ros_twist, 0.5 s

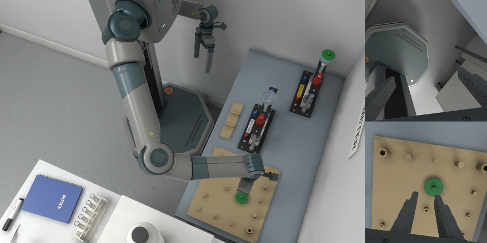R 614 -403 874, -1 1 -100, 0 -100 -1, 34. L 200 116 837, 3 -39 -92, 71 -64 29, 128. Base. Camera 635 -850 2309, -24 38 -89, 91 41 -6

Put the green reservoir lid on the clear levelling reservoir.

right_twist: {linear: {x: 0.003, y: -0.025, z: -0.076}, angular: {x: 0.00, y: 0.00, z: 0.00}}
right_gripper: {position: 0.034}
left_twist: {linear: {x: 0.000, y: 0.000, z: 0.000}, angular: {x: 0.00, y: 0.00, z: 0.00}}
left_gripper: {position: 0.128}
cmd_vel: {linear: {x: 0.000, y: 0.000}, angular: {z: 0.000}}
